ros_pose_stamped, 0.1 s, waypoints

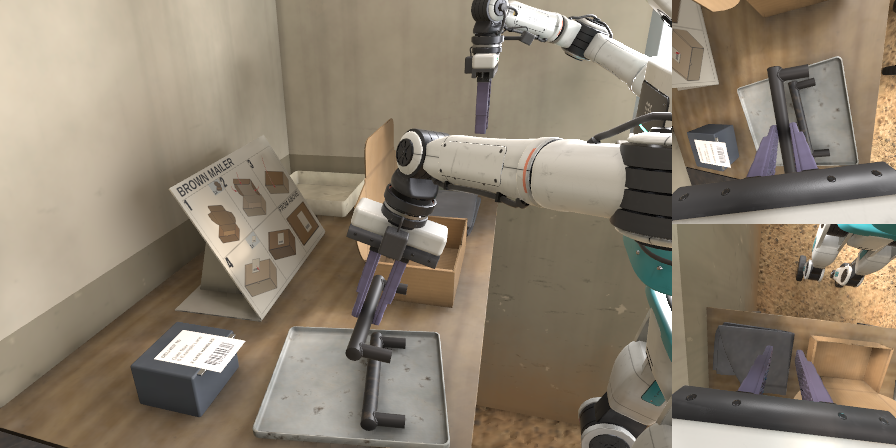R 429 -285 277, 0 0 -100, 0 100 0, 40. L 526 319 122, 31 3 -95, -94 -11 -31, 21. Base. Camera 328 921 537, 34 -85 -39, -93 -36 -5
right_pose: {position: {x: 0.4292, y: -0.2853, z: 0.2771}, orientation: {x: -0.001, y: 1.000, z: 0.000, w: 0.001}}
right_gripper: {position: 0.0398}
left_pose: {position: {x: 0.5258, y: 0.3188, z: 0.1216}, orientation: {x: -0.737, y: 0.657, z: -0.107, w: 0.117}}
left_gripper: {position: 0.0213}
base: {forward: 0.0000, left: 0.0000, turn_left: 0.000}

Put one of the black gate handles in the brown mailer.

right_pose: {position: {x: 0.4298, y: -0.2852, z: 0.2766}, orientation: {x: 0.000, y: 1.000, z: 0.000, w: 0.000}}
left_pose: {position: {x: 0.5225, y: 0.2035, z: 0.1269}, orientation: {x: -0.748, y: 0.647, z: -0.098, w: 0.108}}
left_gripper: {position: 0.0000}
base: {forward: 0.0003, left: 0.0000, turn_left: 0.001}
